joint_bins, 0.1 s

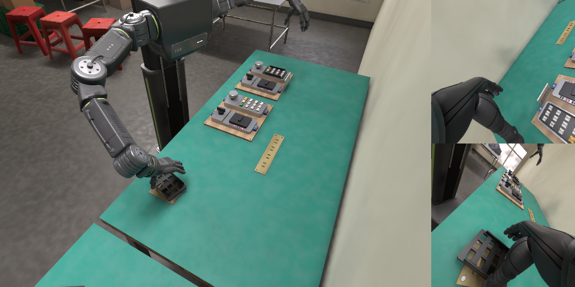R joints 90 62 -117 61 142 -75 -109, 488 -418 54, -1 0 -100, -3 100 0, 81, tips 13 -13 102, 18 91 103, 3 92 104, -10 92 101, -24 89 85. L joints -64 63 91 126 89 -80 10, 328 464 265, 0 0 -100, -100 0 0, 81, tips 13 10 103, 18 -89 104, 3 -90 105, -11 -90 102, -24 -88 86. Torso joints 696. Base. Camera 985 -664 763, -51 48 -72, 69 73 0

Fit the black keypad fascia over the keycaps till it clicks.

128 128 128 129 128 128 128 255 128 128 128 128 128 128 128 128 128 128 128 128 128 128 128 128 128 128 128 128 128 128 255 128 128 128 128 128 128 128 128 128 128 128 128 128 128 128 128 128 128 128
